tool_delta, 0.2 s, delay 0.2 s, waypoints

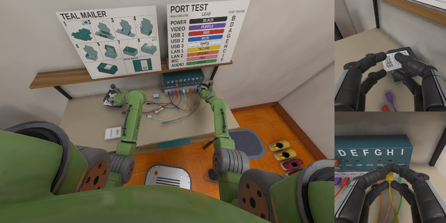R 243 599 577, -18 34 92, 98 -1 19, 0, tips 18 -2 147, 18 6 148, -18 8 147, -18 -10 147. L -341 546 443, -78 47 41, 47 0 88, 13, tips 18 15 146, 18 -14 147, -18 -14 147, -18 15 147. Base. Camera 734, 0 85 52, 100 0 0

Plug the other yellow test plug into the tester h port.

R505500516t500531478i500456465m500456466r500543469 L500500501499499501501t500500501i500500500m500500500r500500500 B500500500
